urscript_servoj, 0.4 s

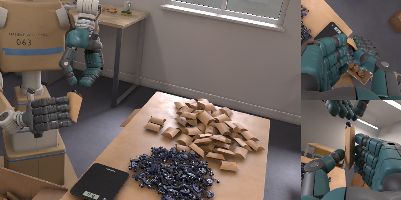R joints 47 4 47 135 -44 -51, 803 -2 322, 62 67 41, 57 -74 35, 21, tips 0 -28 180, 43 19 183, 14 19 183, -14 19 183, -43 19 183. L joints 95 11 33 24 -97 113, 789 43 442, 38 -19 -91, 1 -98 21, 16, tips 0 22 180, 43 -19 183, 14 -19 183, -14 -19 183, -43 -19 183. Torso joints 488. Camera 1932 -291 948, -79 44 -43, 43 90 12
servoj([0.8124, 0.0782, 0.8146, 2.3509, -0.7766, -0.8920]) # right
rq_move(220) # right
set_thumb([0.000, -0.028, 0.180]) # right
set_index([0.043, 0.019, 0.183]) # right
set_middle([0.014, 0.019, 0.183]) # right
set_ring([-0.014, 0.019, 0.183]) # right
set_little([-0.043, 0.019, 0.183]) # right
servoj([1.6581, 0.1833, 0.5682, 0.4206, -1.6906, 1.9723]) # left
rq_move(229) # left
set_thumb([0.000, 0.022, 0.180]) # left
set_index([0.043, -0.019, 0.183]) # left
set_middle([0.014, -0.019, 0.183]) # left
set_ring([-0.014, -0.019, 0.183]) # left
set_little([-0.043, -0.019, 0.183]) # left
set_torso([0.488])

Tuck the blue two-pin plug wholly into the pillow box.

servoj([0.8217, 0.0868, 0.8219, 2.2482, -0.8284, -0.7294]) # right
rq_move(244) # right
set_thumb([0.000, -0.017, 0.178]) # right
set_index([0.043, 0.015, 0.182]) # right
set_middle([0.014, 0.014, 0.181]) # right
set_ring([-0.014, 0.014, 0.181]) # right
set_little([-0.043, 0.015, 0.182]) # right
servoj([1.6278, 0.2141, 0.6178, 0.4828, -1.7395, 1.3992]) # left
rq_move(230) # left
set_middle([0.014, -0.020, 0.183]) # left
set_ring([-0.014, -0.020, 0.183]) # left
